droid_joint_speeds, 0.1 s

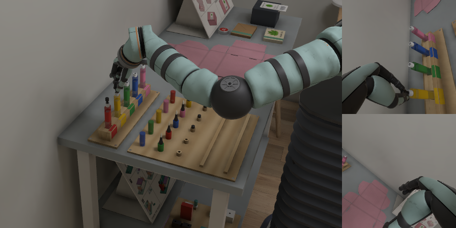R joints 116 76 -70 123 -123 106 -139, 419 -157 424, 0 0 -100, 100 0 0, 81, tips 13 -10 103, 18 89 104, 3 90 105. L joints 48 56 -33 79 80 -67 1, 618 339 126, 15 21 -97, -82 58 0, 0, tips 12 -30 104, 13 -49 105, 6 -37 57. Torso joints 272. Base. Camera -19 1213 765, 39 -73 -56, -87 -50 5

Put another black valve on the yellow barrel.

[0.00, 0.00, 0.00, 0.01, 0.00, 0.00, 0.00, 0.00, 0.000, 0.000, 0.000, 0.000, 0.000, 0.000, 0.000, 0.000, 0.000, 0.02, 0.03, 0.01, 0.04, 0.03, -0.05, 0.04, 1.00, 0.000, 0.000, 0.000, 0.000, 0.000, 0.000, 0.000, 0.000, 0.000, 0.000, 0.000, 0.000, 0.00]
